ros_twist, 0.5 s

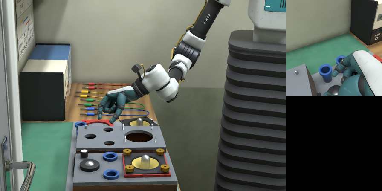R 415 -530 114, 61 -24 -75, -36 -93 0, 21, tips 16 21 124, 16 72 125, 6 44 72, -10 40 64, -21 39 59. Base. Camera 1743 -95 697, -92 -21 -34, -24 97 4

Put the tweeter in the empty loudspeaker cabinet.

twist: {linear: {x: 0.000, y: -0.003, z: -0.070}, angular: {x: 0.00, y: 0.00, z: 0.02}}
gripper: {position: 0.047}
thumb: {thumb_x: 0.000, thumb_y: 0.005, thumb_z: 0.002}
index: {index_x: 0.001, index_y: -0.004, index_z: 0.002}
middle: {middle_x: 0.000, middle_y: 0.002, middle_z: 0.001}
ring: {ring_x: 0.000, ring_y: 0.000, ring_z: 0.002}
little: {little_x: 0.000, little_y: 0.000, little_z: 0.000}
cmd_vel: {linear: {x: 0.000, y: 0.000}, angular: {z: 0.000}}
